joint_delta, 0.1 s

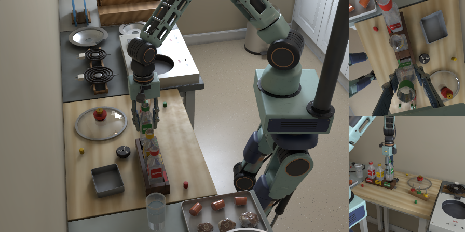R joints 21 39 48 106 -36 51 -58, 490 128 999, 0 1 -100, 98 22 0, 45. Torso joints 436. Base. Camera 378 1264 1972, 1 -77 -64, -100 -1 0

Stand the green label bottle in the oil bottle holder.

R496504497498495497499490
